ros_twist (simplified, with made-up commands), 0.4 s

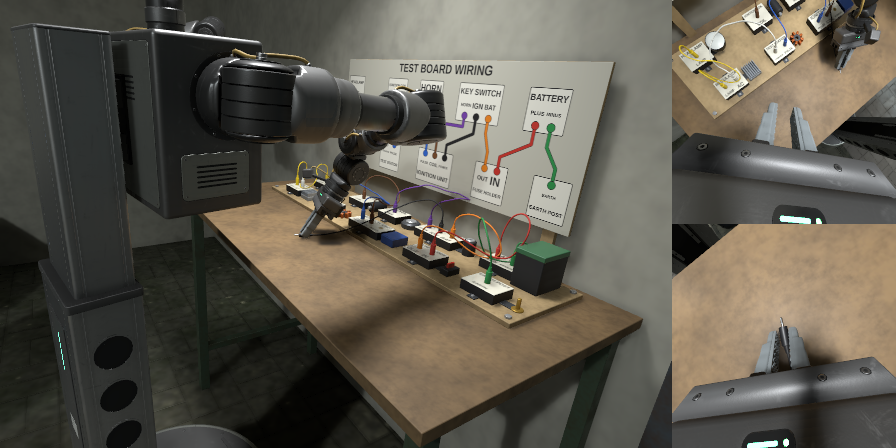R 409 33 17, -44 29 -85, 55 84 0, 15. L 469 348 273, 26 -46 -85, -87 -50 0, 20. Base. Camera -276 -790 415, 66 68 -33, 73 -68 6

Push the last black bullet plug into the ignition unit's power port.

right_twist: {linear: {x: 0.001, y: 0.000, z: 0.019}, angular: {x: 0.00, y: 0.00, z: 0.00}}
right_gripper: {position: 0.000}
left_twist: {linear: {x: 0.000, y: 0.000, z: 0.000}, angular: {x: 0.00, y: 0.00, z: 0.00}}
left_gripper: {position: 0.020}
cmd_vel: {linear: {x: 0.000, y: 0.000}, angular: {z: 0.000}}
